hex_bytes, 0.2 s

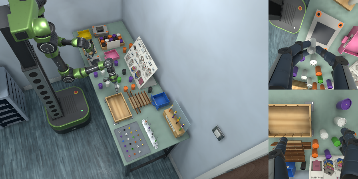R -80 1490 970, 0 100 0, -48 0 88, 126, tips 0 -75 146, 12 74 147, -12 74 147. L -307 1518 1310, 0 100 1, 73 -1 69, 9, tips 0 12 144, 12 -14 146, -12 -13 146. Base. Camera 1669, 6 84 53, 100 -7 0

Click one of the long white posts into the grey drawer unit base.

8008008008008008000008008008008008008008008008006D4763914800800800FFF800800800800800800800800800800800800
